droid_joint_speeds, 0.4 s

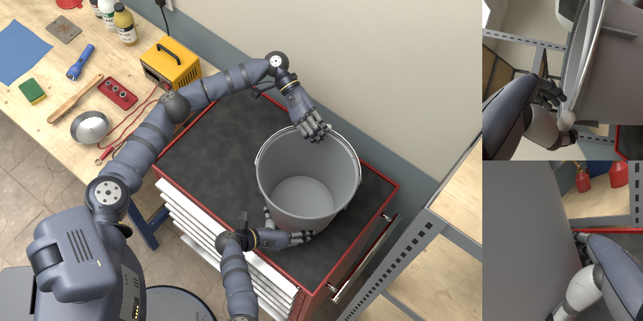R joints 82 -17 -121 80 -164 74 7, 538 242 1031, 49 72 -50, 82 -57 -1, 96, tips 13 -31 114, 25 133 108, 4 128 120, -14 114 120, -27 95 107. L joints 71 62 -55 54 141 -80 -118, 628 426 1223, 64 -37 -68, 13 92 -37, 48, tips 15 -15 124, 21 -78 125, 4 -78 125, -12 -79 122, -28 -81 109. Torso joints 823. Camera 410 -274 2486, 0 45 -89, 100 -8 -4

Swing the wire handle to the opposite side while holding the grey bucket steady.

[0.00, 0.00, 0.00, -0.01, 0.00, 0.00, 0.00, 0.00, 0.000, 0.000, 0.000, -0.001, 0.005, -0.006, 0.000, 0.000, 0.000, 0.000, 0.000, 0.000, 0.000, 0.000, 0.000, -0.12, -0.02, 0.03, -0.04, 0.02, 0.02, -0.11, 0.50, 0.000, 0.000, 0.000, 0.000, 0.000, 0.000, 0.000, 0.000, 0.000, 0.000, 0.000, 0.000, 0.000, 0.000, 0.000, 0.000]
